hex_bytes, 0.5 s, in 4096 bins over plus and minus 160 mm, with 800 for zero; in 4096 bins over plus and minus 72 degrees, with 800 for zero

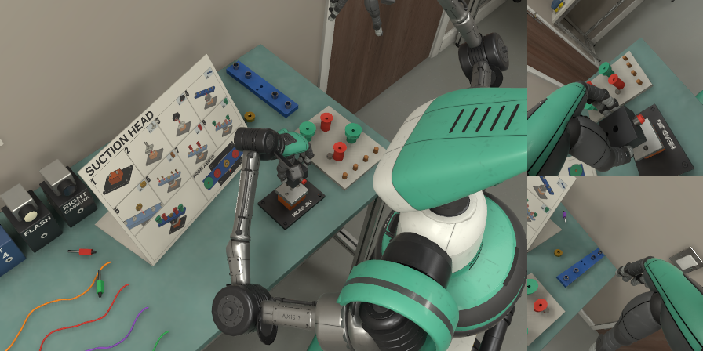R 210 930 1056, 0 100 0, -88 0 48, 96, tips 15 -12 123, 21 106 124, 4 106 125, -13 107 122, -28 104 102. L 63 1110 764, 1 100 1, -72 1 -69, 45, tips 16 -15 124, 24 -74 126, 6 -74 125, -10 -43 55, -22 -42 51. Base. Camera 2099, 0 83 56, 100 1 0

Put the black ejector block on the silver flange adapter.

8008008008008008000008008008008008008008008008008008008008008008008058088C1800800800B157E9802802800800800800800800800800800800800800800800800
